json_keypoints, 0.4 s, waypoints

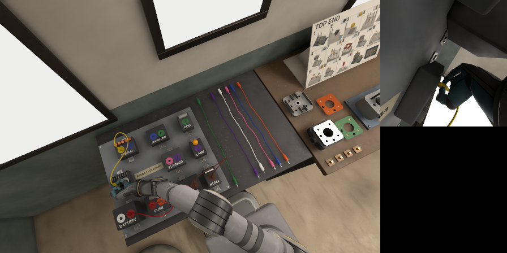R 520 422 58, 85 42 -31, -43 90 5, 0, tips 13 31 90, 15 48 92, 6 38 53. Base. Camera 282 130 901, 35 -11 -93, -45 -89 -6
{"arm": {"points": [418.4, 371.0, 95.7, 524.8, 412.6, 57.5, 516.2, 430.6, 58.5], "thumb": [13.2, 30.8, 89.6], "index": [15.3, 48.2, 91.8], "middle": [5.7, 38.2, 52.5]}, "base": [0.0, 0.0, 0.000]}

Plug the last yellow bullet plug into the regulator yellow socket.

{"arm": {"points": [417.1, 372.1, 95.2, 523.0, 413.5, 55.6, 514.4, 431.5, 56.4], "thumb": [15.8, 43.1, 81.9], "index": [18.7, 34.9, 83.4], "middle": [5.7, 38.2, 52.4]}, "base": [0.0, -0.2, 0.000]}
